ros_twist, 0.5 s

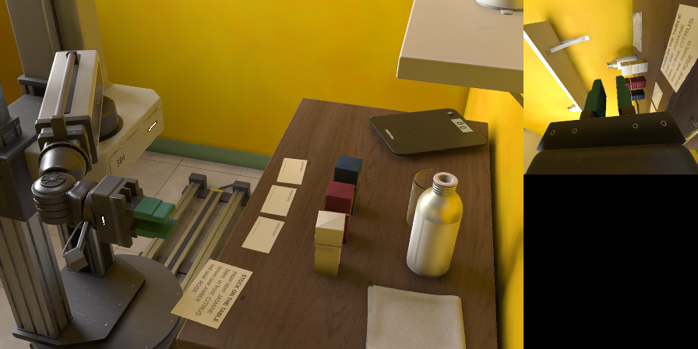R 429 -375 127, 100 1 -1, -1 0 -100, 20. Base. Camera 770 -981 680, -24 79 -57, 96 30 0

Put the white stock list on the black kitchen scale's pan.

twist: {linear: {x: 0.000, y: 0.000, z: -0.100}, angular: {x: 0.00, y: -0.01, z: 0.00}}
gripper: {position: 0.020}
cmd_vel: {linear: {x: 0.000, y: 0.000}, angular: {z: 0.000}}
